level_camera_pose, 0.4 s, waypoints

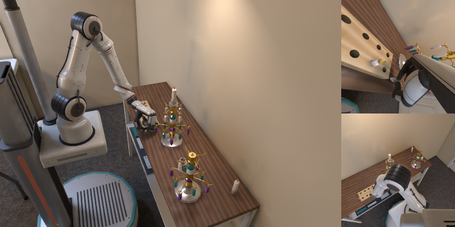R -115 911 1014, -1 87 -50, 100 0 -2, 0, tips 24 52 154, 26 82 156, 9 62 95, -14 59 85, -30 58 77. Base. Camera 945, 2 60 80, 100 -3 0
R471728503499587450600500498000t500500500i500500500m500500500r500500500l500500500 B500500500

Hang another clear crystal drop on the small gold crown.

R476721511500587450600500500000t500502500i500498500l501500501
